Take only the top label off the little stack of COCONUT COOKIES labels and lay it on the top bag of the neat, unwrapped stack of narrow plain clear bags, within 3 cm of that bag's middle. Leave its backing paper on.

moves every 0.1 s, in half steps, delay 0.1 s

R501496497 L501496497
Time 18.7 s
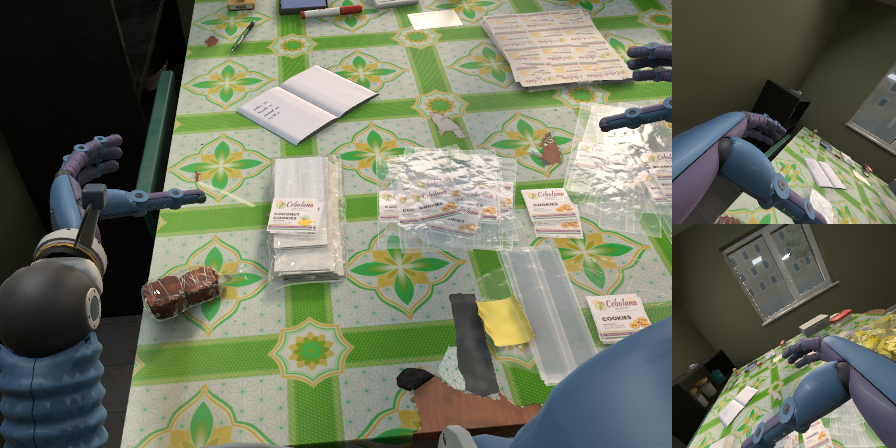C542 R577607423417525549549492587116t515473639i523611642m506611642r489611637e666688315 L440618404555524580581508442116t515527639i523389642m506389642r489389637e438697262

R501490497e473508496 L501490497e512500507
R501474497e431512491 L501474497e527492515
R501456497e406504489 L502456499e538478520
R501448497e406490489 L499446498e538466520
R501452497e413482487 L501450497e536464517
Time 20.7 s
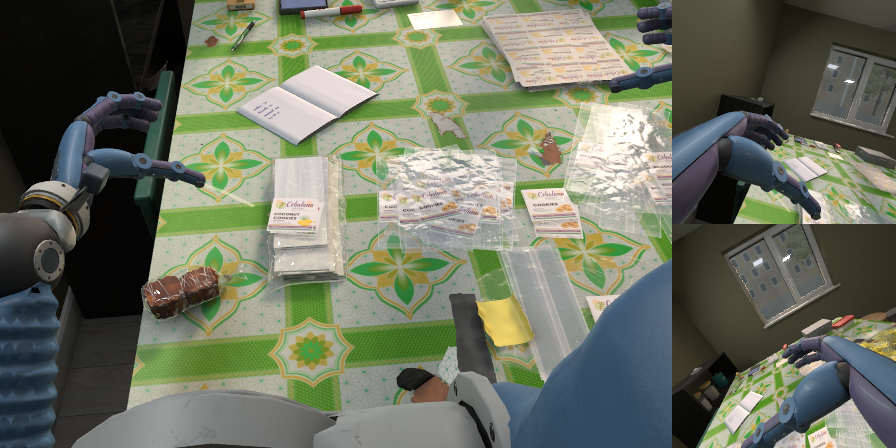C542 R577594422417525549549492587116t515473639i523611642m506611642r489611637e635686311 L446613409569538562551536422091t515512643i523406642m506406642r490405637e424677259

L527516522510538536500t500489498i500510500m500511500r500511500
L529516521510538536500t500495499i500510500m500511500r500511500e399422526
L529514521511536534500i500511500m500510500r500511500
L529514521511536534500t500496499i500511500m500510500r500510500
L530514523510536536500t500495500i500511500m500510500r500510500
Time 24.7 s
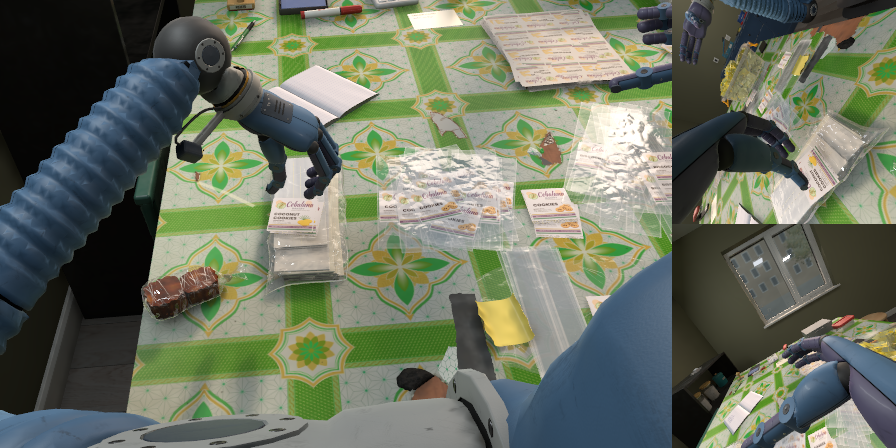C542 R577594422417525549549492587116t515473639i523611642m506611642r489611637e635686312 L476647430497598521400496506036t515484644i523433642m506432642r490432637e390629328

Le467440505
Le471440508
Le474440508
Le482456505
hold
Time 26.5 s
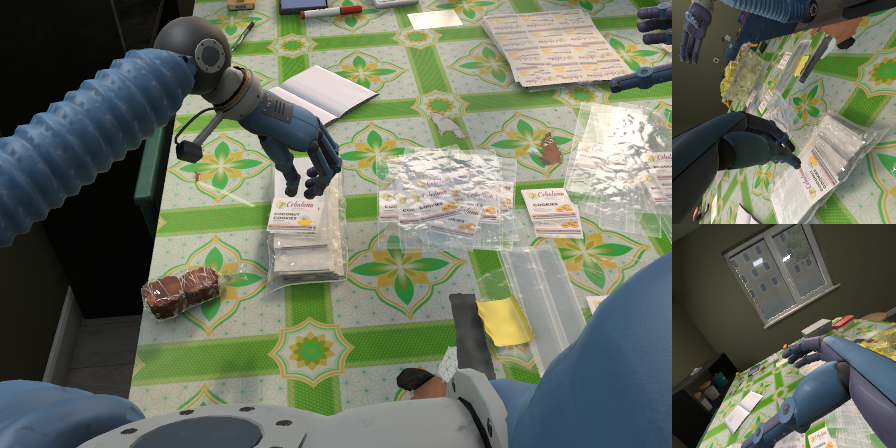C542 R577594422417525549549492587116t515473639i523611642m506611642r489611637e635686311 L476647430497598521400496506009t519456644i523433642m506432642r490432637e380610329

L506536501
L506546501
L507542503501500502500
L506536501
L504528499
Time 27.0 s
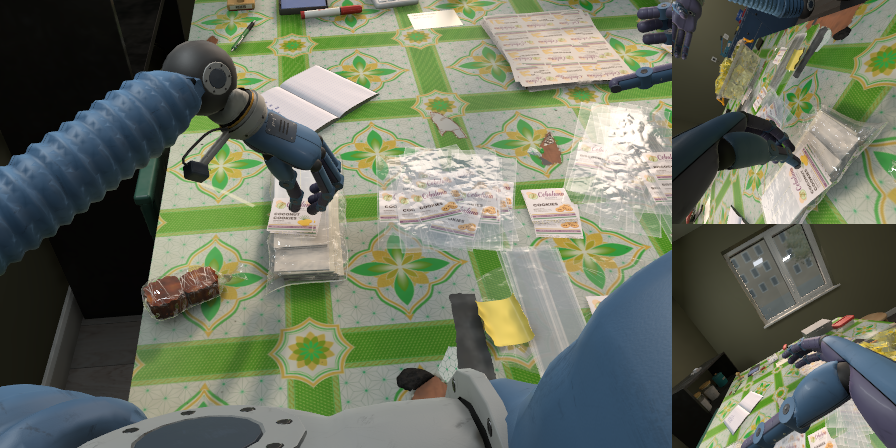C542 R577594422417525549549492587116t515473639i523611642m506611642r489611637e635686311 L477657431497598521400496506009t519456644i523433642m506432642r490432637e382614329

L502518499
L502512499
L502510499
L502508499
L502508499
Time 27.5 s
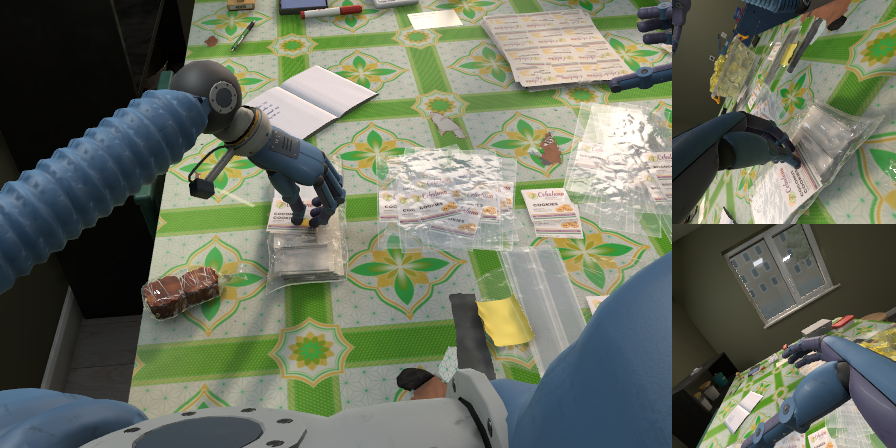C542 R577594422417525549549492587116t515473639i523611642m506611642r489611637e635686311 L477661431497598521400496506009t519456644i523433642m506432642r490432637e382615328

hold
Li500499501
hold
hold
Lt497523501
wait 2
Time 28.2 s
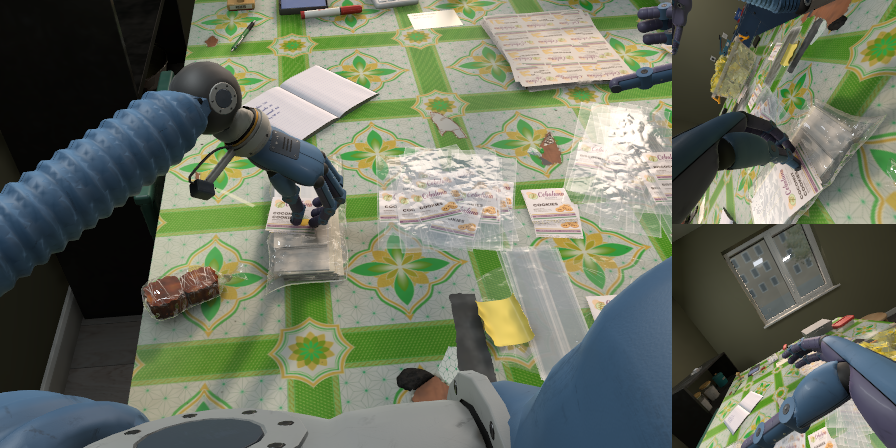C542 R577594422417525549549492587116t515473639i523611642m506611642r489611637e635686311 L477661431497598521400496506015t517464645i523435641m506432642r490432637e382616328

L501506497
hold
hold
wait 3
L496500498498504487500
L493496497498506475500
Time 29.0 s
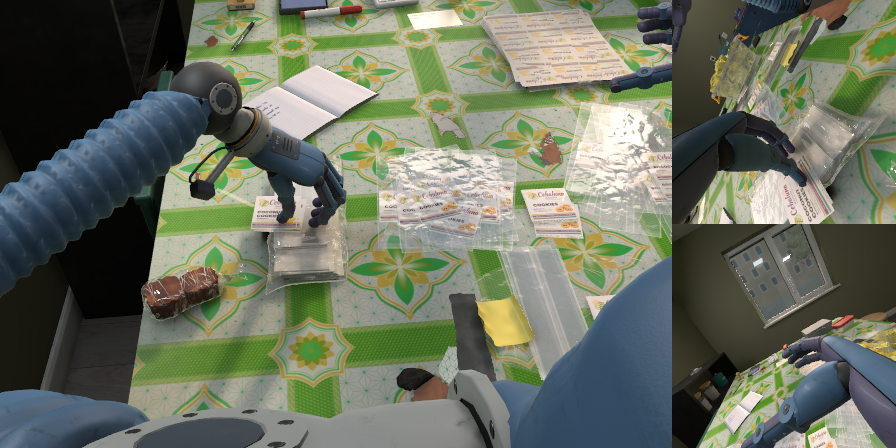C542 R577594422417525549549492587116t515473639i523611642m506611642r489611637e635686311 L477661431498598521400497506031t515480645i523435641m506432642r490432637e382616328

L498496497498504479500e495508486
L509498496
L518500495
L524500493
L524500493
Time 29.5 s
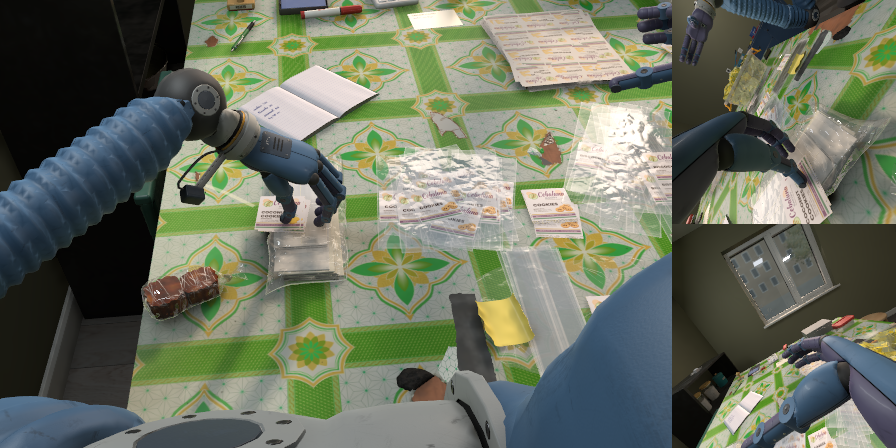C542 R577594422417525549549492587116t515473639i523611642m506611642r489611637e635686312 L480661430510597520401508508033t514481644i523433642m506432642r490432637e382617326

L523500494
L517500496
L512500497
L507496495
L505492497
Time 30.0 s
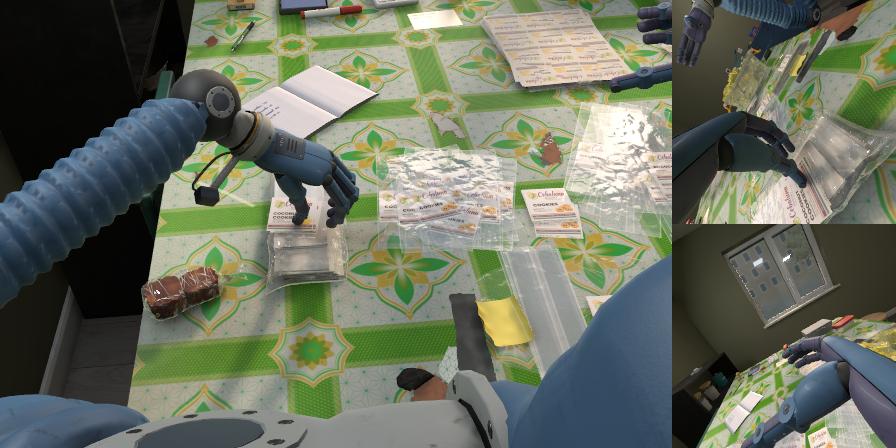C542 R577594422417525549549492587116t515473639i523611642m506611642r489611637e635686312 L483661430510597520401508508033t514481644i523433642m506432642r490432637e383618327

L502484499
L501478497
L494478499501500504500
L487484502501500509500
L483486504501498512500
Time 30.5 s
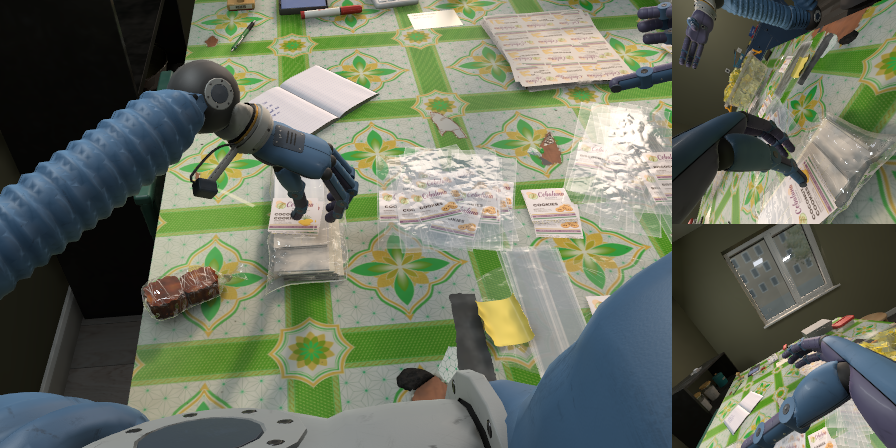C542 R577594422417525549549492587116t515473639i523611642m506611642r489611637e635686312 L482658430508598520401506508033t515480645i523433642m506432642r490432637e383617328

L483488504502498513500
L485486503502498513500
L485486503502498511500
L490490500
L496496498499500503500
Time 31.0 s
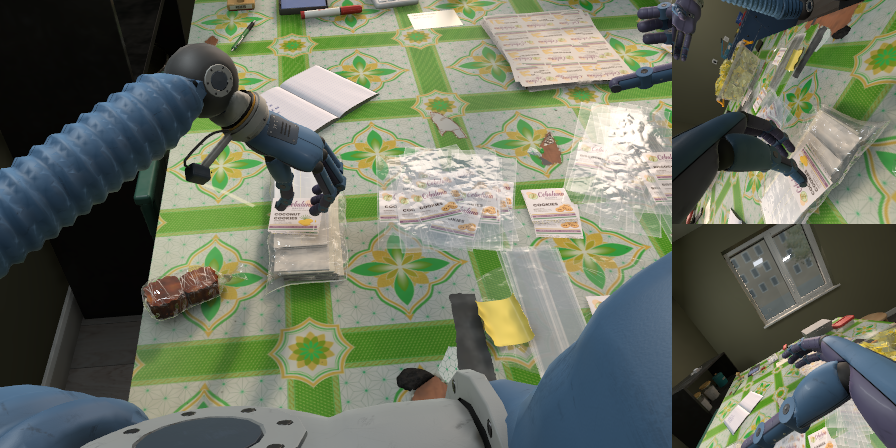C542 R577594422417525549549492587116t515473639i523611642m506611642r489611637e635686312 L477655431498598522400496507033t515480645i523433642m506432642r490432637e381613329

L502496499
hold
hold
Lt503480499
Lt503478499
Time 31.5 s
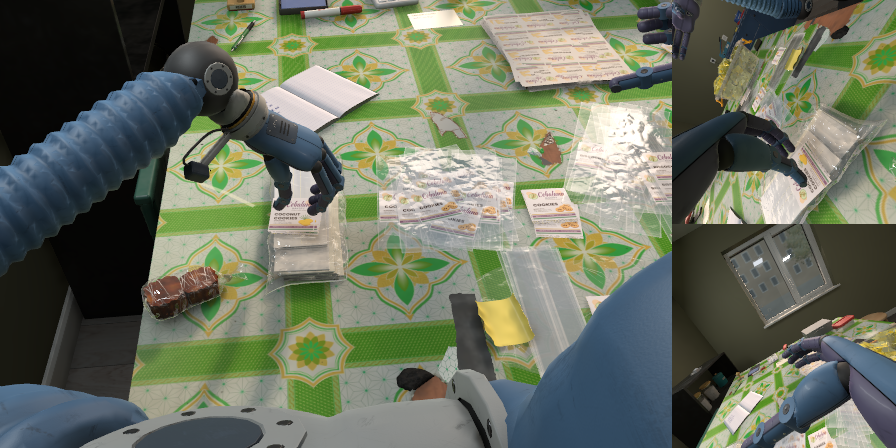C542 R577594422417525549549492587116t515473639i523611642m506611642r489611637e635686312 L477655431497598521400496507032t515480645i523433642m506432642r490432637e381613329

Lt503480499
hold
hold
hold
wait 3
L503502498500494500500
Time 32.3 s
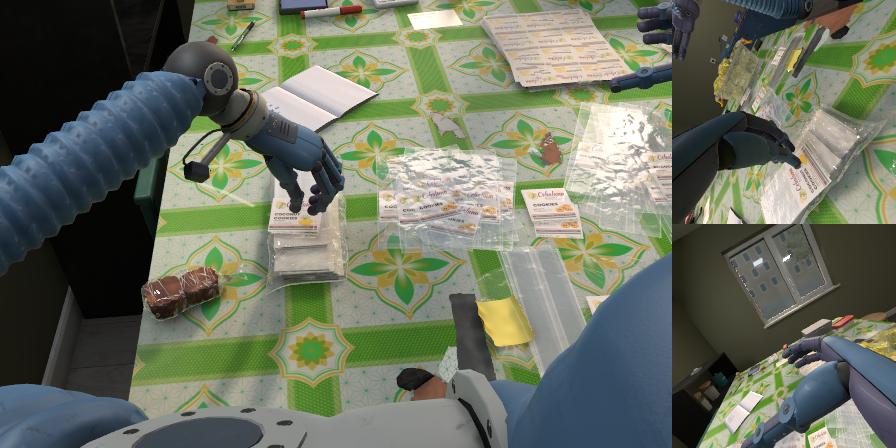C542 R577594422417525549549492587116t515473639i523611642m506611642r489611637e635686312 L477655431497598521400496507009t519456644i523433642m506432642r490432637e381613329

L503506498500490500500
L505510497
L503510498
L503512498
L502512499
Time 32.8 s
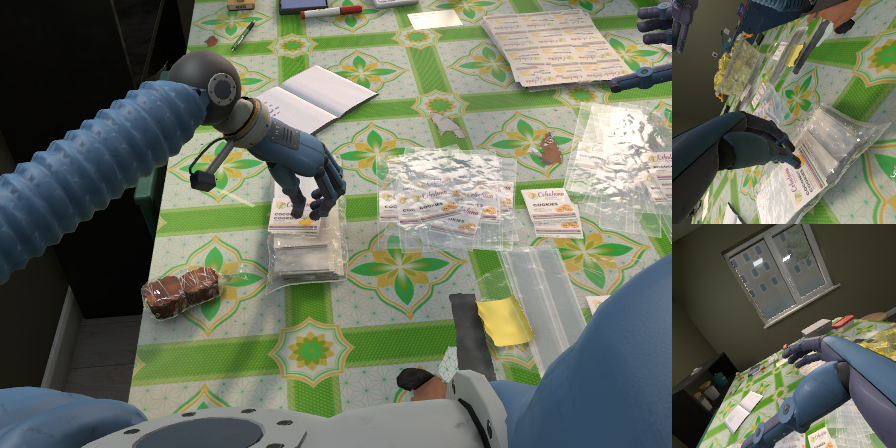C542 R577594422417525549549492587116t515473639i523611642m506611642r489611637e635686312 L477658431496598521400496502009t519456644i523433642m506432642r490432637e382614329

L502510499
L502510499
L503510498
L503508498
L501504497
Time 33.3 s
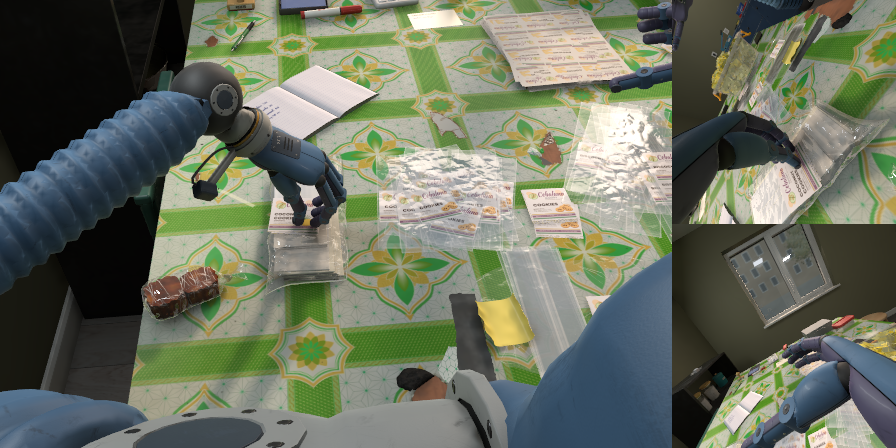C542 R577594422417525549549492587116t515473639i523611642m506611642r489611637e635686312 L477661431497598521400496503008t519456644i523433642m506432642r490432637e382615328

hold
hold
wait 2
L502498499
L501492497
L501490497
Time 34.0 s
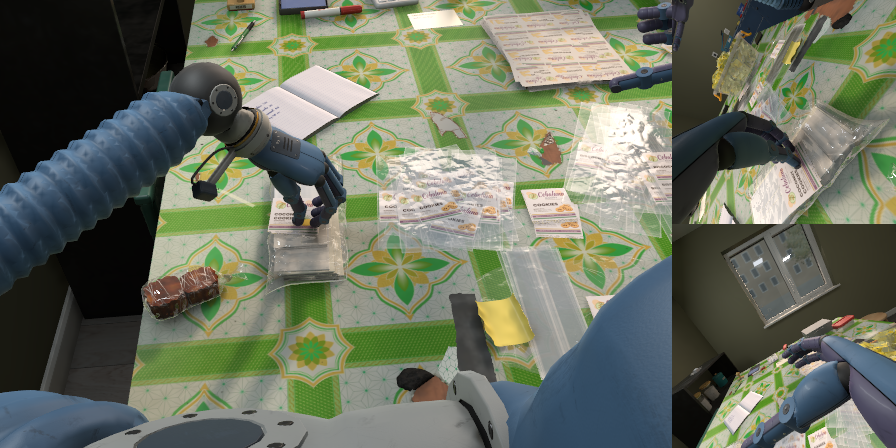C542 R577594422417525549549492587116t515473639i523611642m506611642r489611637e635686312 L477661431497598521400496503009t519456644i523433642m506432642r490432637e382615328

L499492498
L500496500
L502502499
L503506498e501498502
L502506499
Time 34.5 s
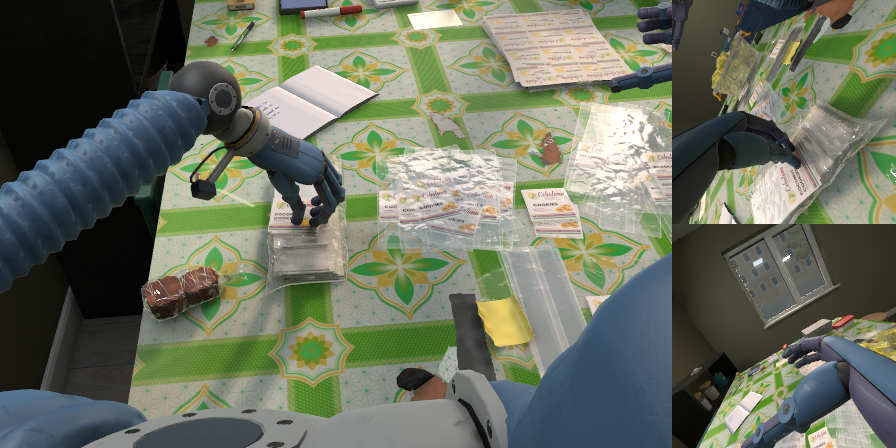C542 R577594422417525549549492587116t515473639i523611642m506611642r489611637e635686312 L477661431497598521400496503009t519456644i523433642m506432642r490432637e382615328

L501504497
hold
hold
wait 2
Lt499510500
hold
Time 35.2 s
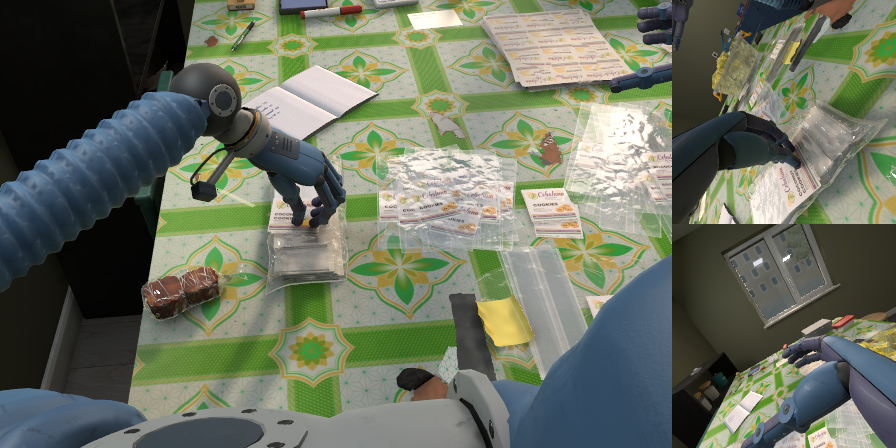C542 R577594422417525549549492587116t515473639i523611642m506611642r489611637e635686311 L477661431497598521400496502009t518457644i523434642m506432642r490432637e382615328

hold
hold
Lt500503500
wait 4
L500498500
L500494500
L502486499
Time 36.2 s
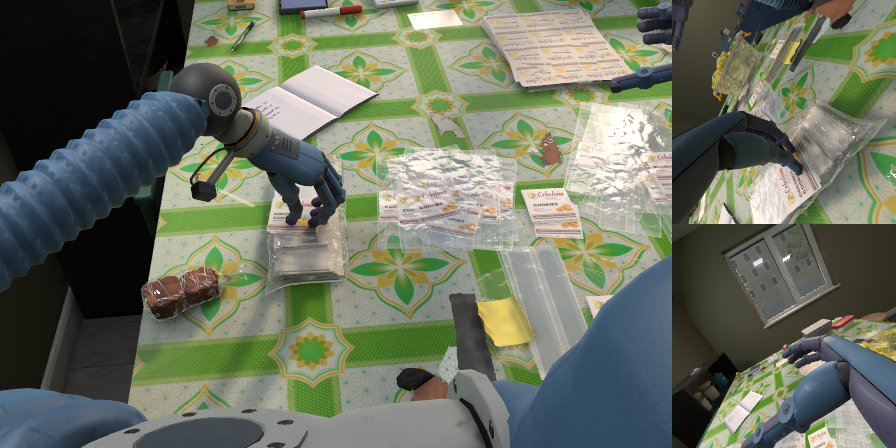C542 R577594422417525549549492587116t515473639i523611642m506611642r489611637e635686311 L477661431497598521400496503017t518465644i523434642m506432642r490432637e382615328

L503482498
L503484498
L503490498
hold
hold
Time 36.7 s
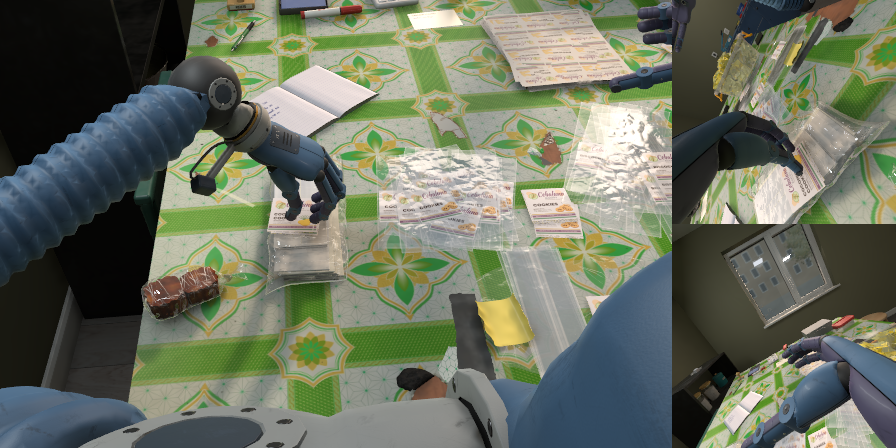C542 R577594422417525549549492587116t515473639i523611642m506611642r489611637e635686311 L477659431496598521400496503018t518466644i523433642m506432642r490432637e381614328

hold
Lt501491500
hold
Lt501492500
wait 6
L502500499501502502500
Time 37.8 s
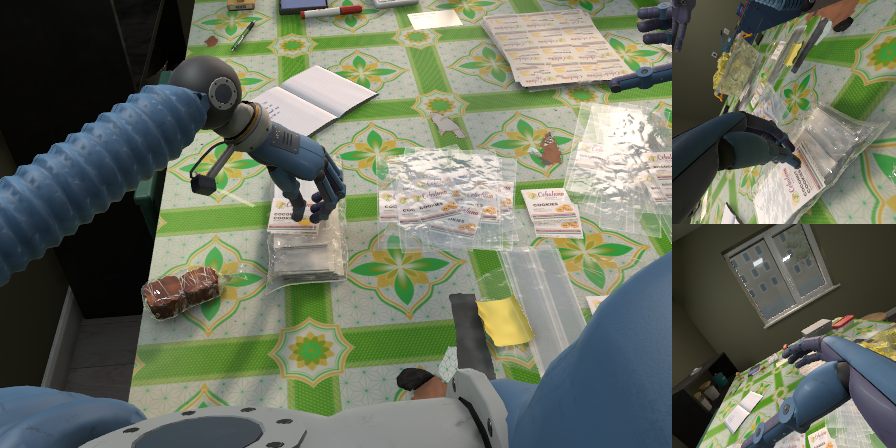C542 R577594422417525549549492587116t515473639i523611642m506611642r489611637e635686311 L477659431496598521400496503009t519456644i523433642m506432642r490432637e381614328

L502504499
L502506499
L502506499
L503506498
L503506498
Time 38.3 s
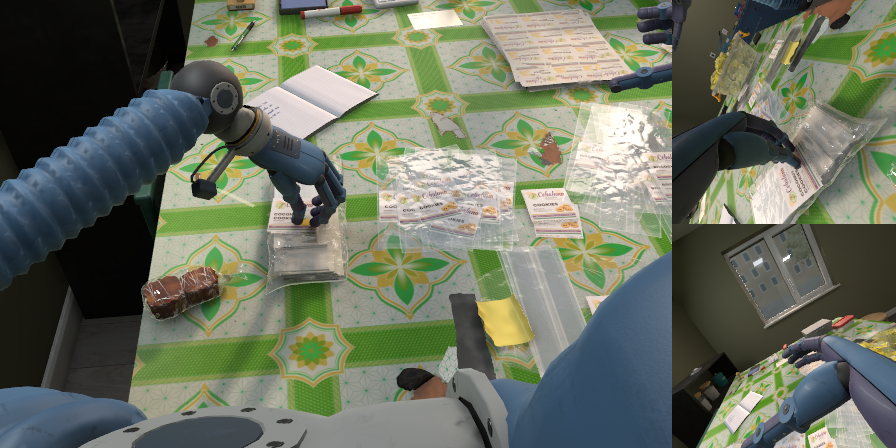C542 R577594422417525549549492587116t515473639i523611642m506611642r489611637e635686311 L477661431496598521400495503009t519456644i523433642m506432642r490432637e382614328

hold
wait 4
Lt499509500
hold
hold
hold
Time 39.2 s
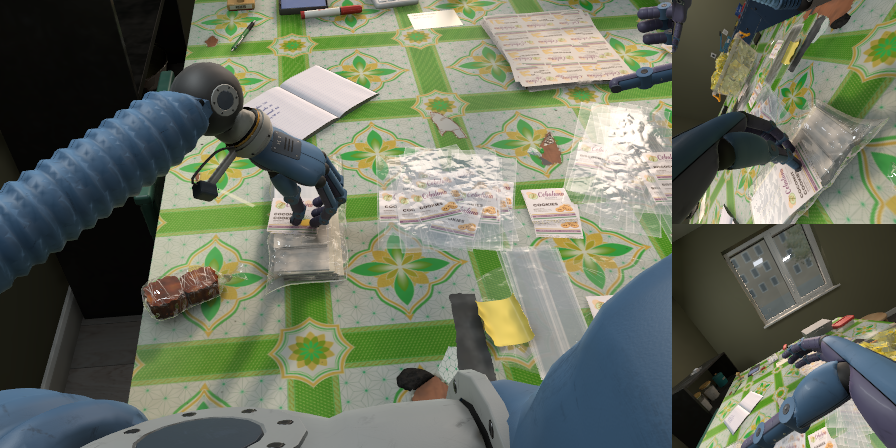C542 R577594422417525549549492587116t515473639i523611642m506611642r489611637e635686311 L477661431496598521400496503014t518462644i523434641m506432642r490432637e382615328

Lt500502500
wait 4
L499504498
hold
hold
L502504499
hold
hold
Lt499507500
hold
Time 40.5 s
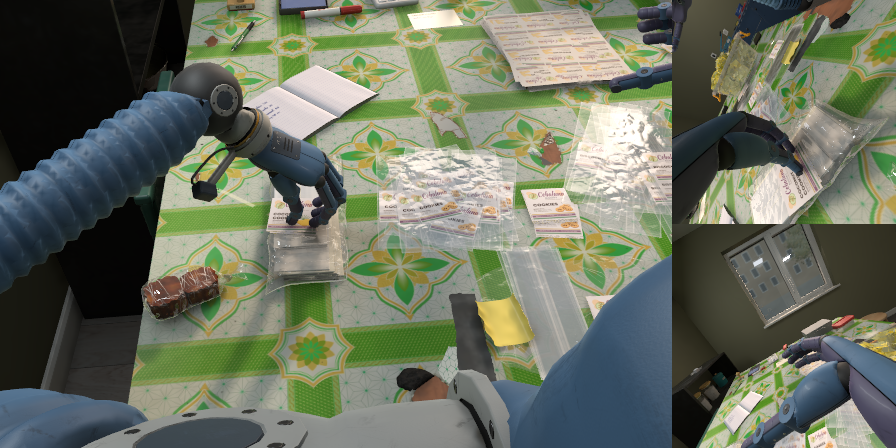C542 R577594422417525549549492587116t515473639i523611642m506611642r489611637e635686311 L477661431497598521400496503017t518466644i523435641m506432642r490432637e382615328

hold
hold
hold
L501504497500502500500t500504500
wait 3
Lt499509500
hold
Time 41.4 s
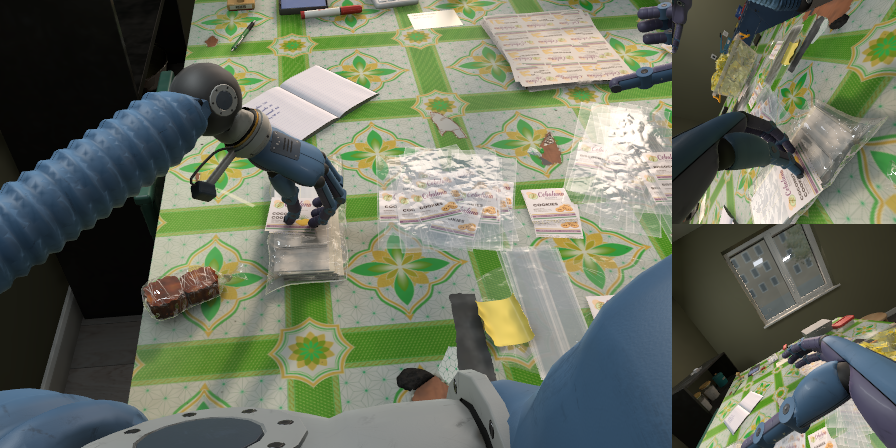C542 R577594422417525549549492587116t515473639i523611642m506611642r489611637e635686311 L477661431497598521400496504020t517469644i523435641m506432642r490432637e382615328

hold
hold
hold
Lt500503500
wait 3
Lt499511500
Lt499512499
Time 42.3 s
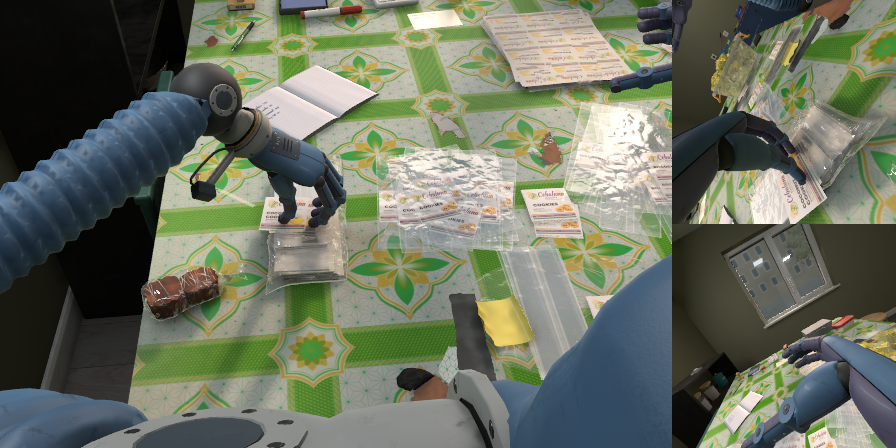C542 R577594422417525549549492587116t515473639i523611642m506611642r489611637e635686311 L477661431497598521400496504028t515477644i523435641m506432642r490432637e382615328

hold
hold
Lt500503500
hold
hold
hold
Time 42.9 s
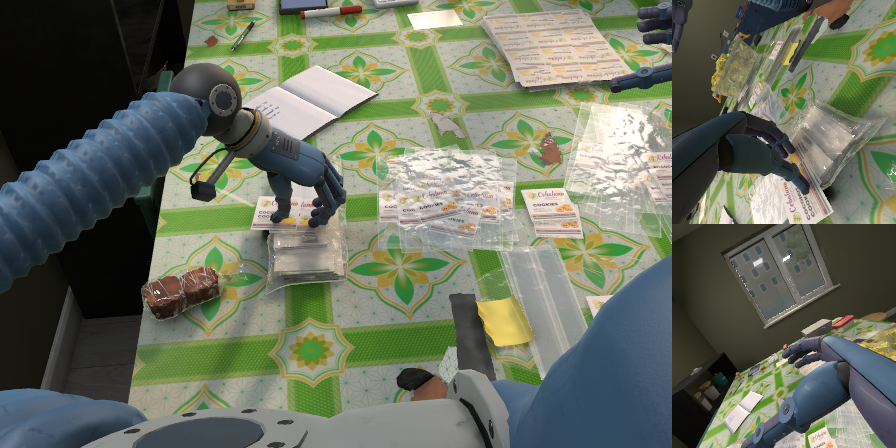C542 R577594422417525549549492587116t515473639i523611642m506611642r489611637e635686311 L477661431497598521400496504041t514490644i523435641m506432642r490432637e382615328

hold
L502498499
L502494499
L502488499
L502482496
L502474496
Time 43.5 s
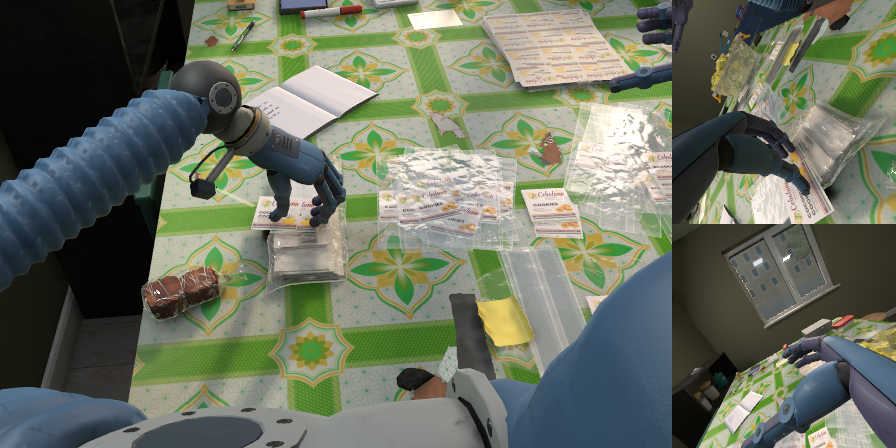C542 R577594423417525549549492587116t515473639i523611642m506611642r489611637e635686311 L477660431497598521400496504042t514490644i523433642m506432642r490432637e382615328

L502468499498496501500
L499466503490480500500
L495470506482462498500
L488476508473442496500
L485478510468426495500
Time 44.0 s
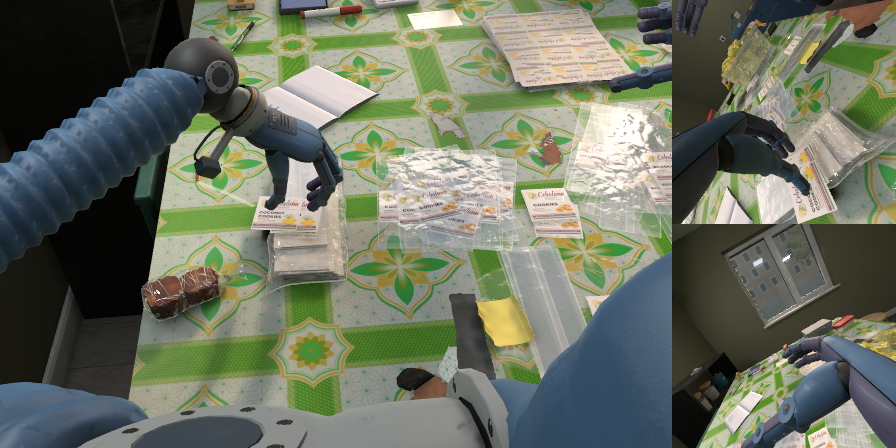C542 R577594422417525549549492587116t515473639i523611642m506611642r489611637e635686311 L476654431495599511401496486042t514490644i523433642m506432642r490432637e381612330

L482482510464418493500e499490506
L481488511462416494500e499490506
L480492509463416496500e499492506
L480496509464416498500e501494504
L478498510466416499500
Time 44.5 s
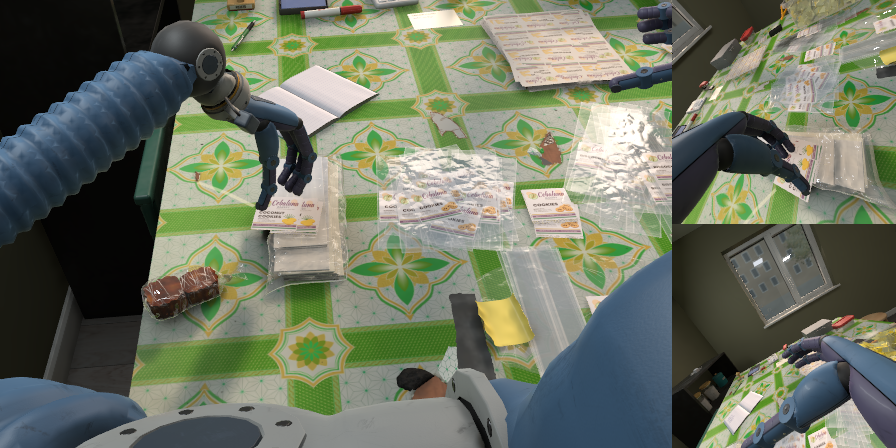C542 R577595422417525549549492587116t515473639i523611642m506611642r489611637e635686311 L471651433506596474441482421042t514490644i523433642m506432642r490432637e381609331

L478498510466414499500
L477502506466414499500
L478504503466416499500
L478504503467416501500
L478504503467414501500e502498506
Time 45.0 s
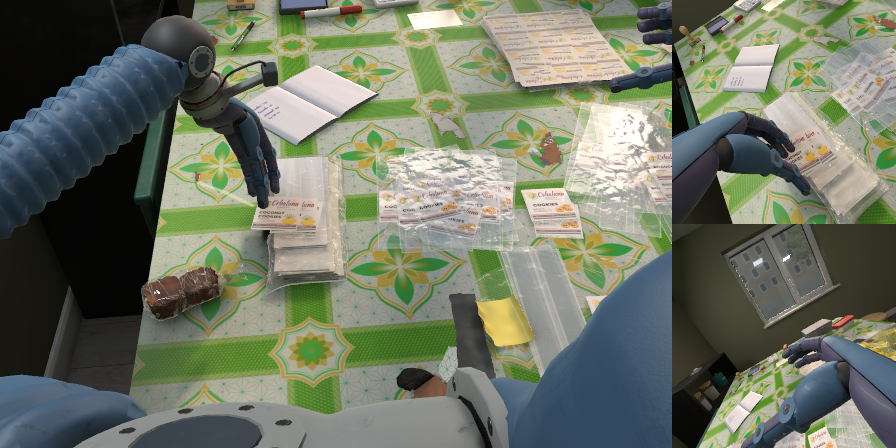C542 R577594422417525549549492587116t515473639i523611642m506611642r489611637e635686311 L466652434531586460502458409042t514490644i523433642m506432642r490432637e381609331

L478504503468414503500
L477504501468414503500
L480504499468414503500
L482504498471418503500
L484502499475430505500
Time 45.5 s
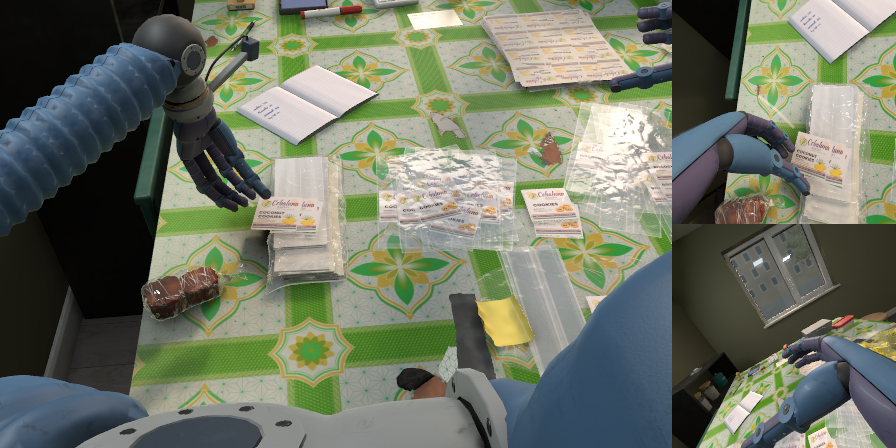C542 R577594422417525549549492587116t515473639i523611642m506611642r489611637e635686311 L461653435558576472560436451042t514490644i523433642m506432642r490432637e381609332

L489500498481448504500
L494498499489470502500
L499498498
hold
hold
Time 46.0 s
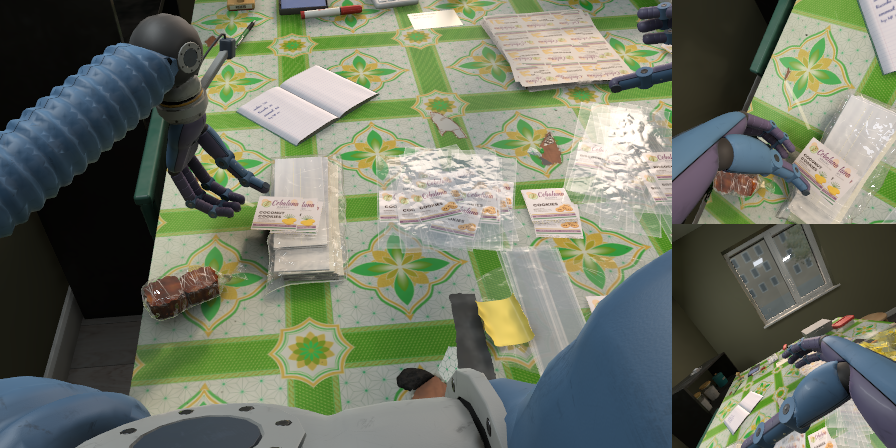C542 R577594422417525549549492587116t515473639i523611642m506611642r489611637e635686311 L459654435564575483572434481042t514490644i523433642m506432642r490432637e382611332

hold
L503510498t500497500e501500502
L505526497499500498500t500498500i500501500
L507532495t501491501i499505499m500502500
L511528498t500498500i500499500m500500501
L515520497t500496501i500501500m500501500
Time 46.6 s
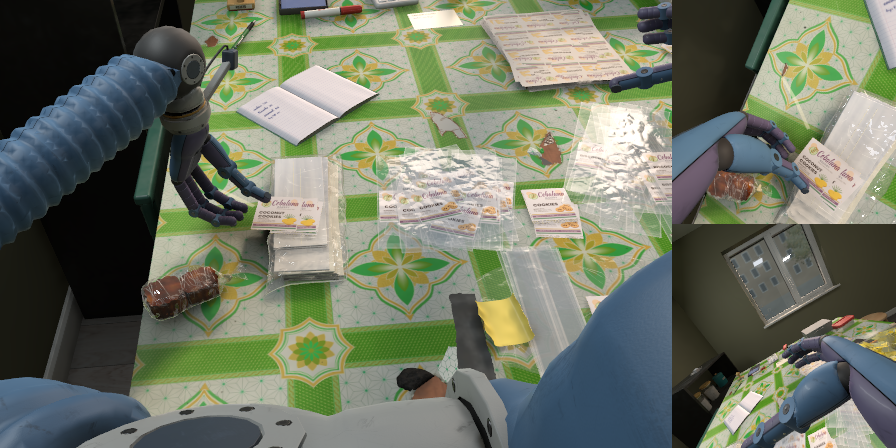C542 R577594422417525549549492587116t515473639i523611642m506611642r489611637e635686311 L460659435565574482572433481038t515486644i523434642m506433642r490432637e382612332

L518510498t500501499i500497500m500499500
L522502497t500501500i500499500
L524498496
L519496496
L511492498
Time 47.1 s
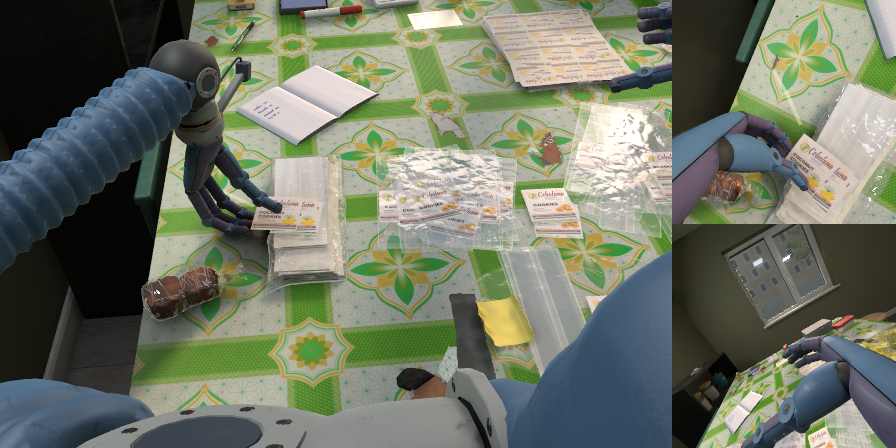C542 R577594422417525549549492587116t515473639i523611642m506611642r489611637e635686311 L465662435565574482572433481037t515485645i523433642m506433642r490432637e385614333

L506488498
L505482497
L506478498
L506474498
L506476498
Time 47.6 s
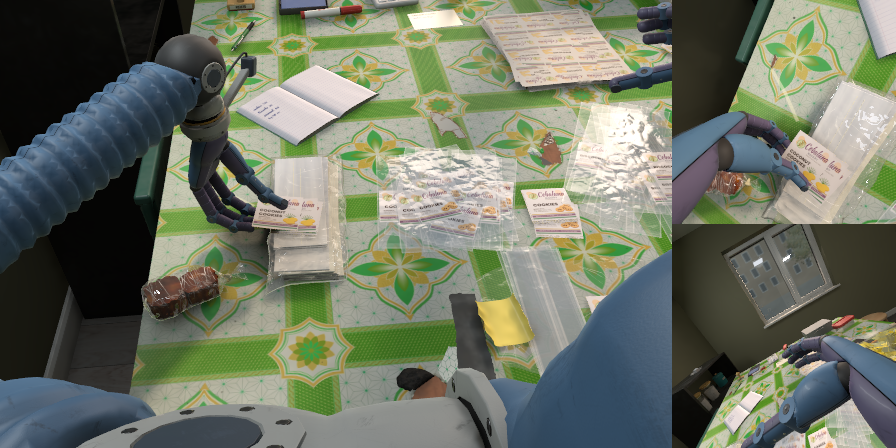C542 R577594422417525549549492587116t515473639i523611642m506611642r489611637e635686311 L466660435565574482572433481037t515485645i523433642m506433642r490432637e385614334

L508478497
L509480499
L509484499
L506490498
hold
